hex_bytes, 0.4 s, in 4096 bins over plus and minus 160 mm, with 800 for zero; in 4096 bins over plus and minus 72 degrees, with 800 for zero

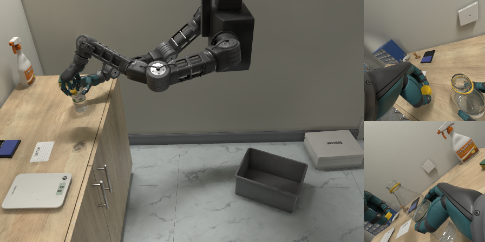R -531 903 1436, -20 17 -97, -98 0 20, 54, tips 16 11 125, 21 80 125, 4 81 125, -13 81 121. L -513 837 1345, 0 100 0, 74 0 67, 23, tips 15 -28 124, 24 -66 125, 6 -67 125, -10 -43 56. Base. Camera 1804, -2 61 80, 100 3 0

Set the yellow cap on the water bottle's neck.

8177C67F180080080097280080080080080080080080080080080080089A9275217FF805648EA88008018008008008008037FE7F9800800800800800800
